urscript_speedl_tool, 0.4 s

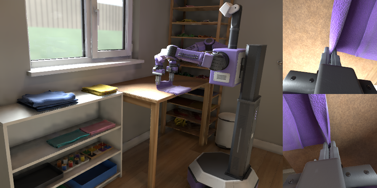R 291 403 2091, -2 100 1, -79 -2 62, 6. L 156 403 1920, -2 100 1, 78 2 -62, 6. Base. Camera 1243, 1 25 97, 100 -3 0

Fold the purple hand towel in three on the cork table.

speedl(in_tool([0.004, -0.085, -0.068, -0.23, -0.01, -0.01]), a=5) # right
rq_move(244) # right
speedl(in_tool([-0.004, 0.084, -0.069, 0.22, 0.00, 0.00]), a=5) # left
rq_move(239) # left
set_base([0.000, 0.000, 0.000])
